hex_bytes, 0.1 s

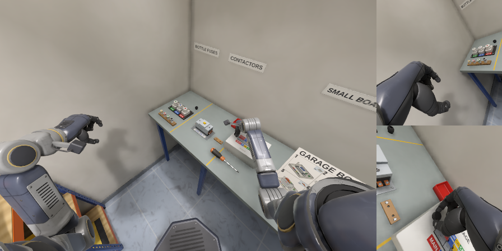R 304 631 505, 2 100 2, 28 -3 96, 6, tips 12 32 124, 16 61 125, 6 44 64, -10 41 57, -21 41 52. L -345 378 308, 0 92 39, 0 39 -92, 32, tips 15 -15 125, 15 -78 126, 7 -44 74, -10 -40 66, -22 -39 59. Base. Camera 724, 0 74 67, 100 0 0

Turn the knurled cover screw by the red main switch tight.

8038017FA8067FB89CFFF8138077FC8008008008008008008038107F4800800800800800800800800800ACB800800800800800800800800800800800800800800800800800800
